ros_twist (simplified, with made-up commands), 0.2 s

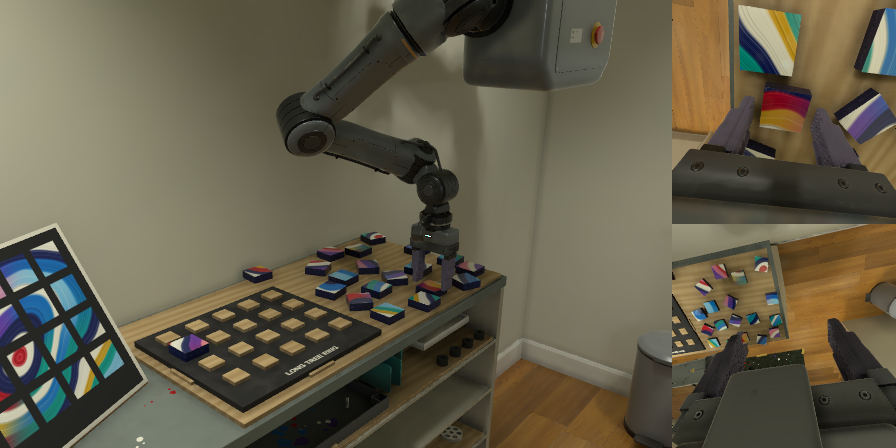R 407 -157 508, 0 0 -100, 0 -100 0, 94. L 140 100 42, 0 0 -100, 100 -2 0, 64. Base. Camera -545 1195 577, 63 -71 -31, -75 -66 1

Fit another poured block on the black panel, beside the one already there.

right_twist: {linear: {x: 0.000, y: 0.000, z: 0.000}, angular: {x: 0.00, y: 0.00, z: 0.00}}
right_gripper: {position: 0.094}
left_twist: {linear: {x: 0.001, y: -0.002, z: -0.049}, angular: {x: 0.00, y: 0.00, z: 0.00}}
left_gripper: {position: 0.064}
cmd_vel: {linear: {x: 0.000, y: 0.000}, angular: {z: 0.00}}
